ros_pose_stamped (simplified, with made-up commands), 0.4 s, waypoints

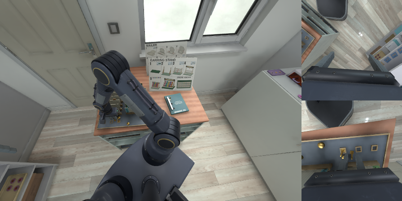R 443 -82 52, 0 0 -100, 66 76 0, 22. L 471 359 300, 0 0 -100, 0 100 0, 110. Base. Head -46 56. Camera 23 -50 756, 39 -40 -83, -72 -69 0
right_pose: {position: {x: 0.4427, y: -0.0816, z: 0.0519}, orientation: {x: 0.350, y: 0.937, z: -0.001, w: 0.001}}
right_gripper: {position: 0.0225}
left_pose: {position: {x: 0.4711, y: 0.3587, z: 0.3004}, orientation: {x: 0.000, y: -1.000, z: 0.000, w: 0.001}}
left_gripper: {position: 0.1100}
base: {forward: 0.0000, left: 0.0000, turn_left: 0.000}
head: {pan: -0.803, tilt: 0.975}

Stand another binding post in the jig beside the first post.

right_pose: {position: {x: 0.4428, y: -0.0816, z: 0.0521}, orientation: {x: 0.350, y: 0.937, z: -0.001, w: 0.001}}
right_gripper: {position: 0.0005}
left_pose: {position: {x: 0.4712, y: 0.3588, z: 0.3003}, orientation: {x: 0.000, y: -1.000, z: 0.000, w: 0.000}}
base: {forward: 0.0002, left: 0.0000, turn_left: 0.000}
head: {pan: -0.802, tilt: 0.975}
